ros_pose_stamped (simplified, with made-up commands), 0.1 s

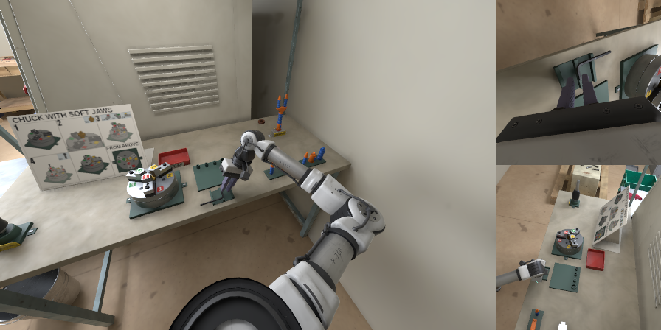R 683 3 45, -11 49 -87, -20 84 50, 15. Base. Camera 252 -14 547, 73 -12 -67, -16 -99 0
pose: {position: {x: 0.6834, y: 0.0031, z: 0.0448}, orientation: {x: 0.111, y: -0.960, z: -0.257, w: 0.029}}
gripper: {position: 0.0151}
base: {forward: 0.0000, left: 0.0000, turn_left: 0.000}

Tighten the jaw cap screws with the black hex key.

pose: {position: {x: 0.6836, y: 0.0029, z: 0.0448}, orientation: {x: 0.112, y: -0.960, z: -0.256, w: 0.029}}
base: {forward: 0.0000, left: 0.0002, turn_left: 0.000}
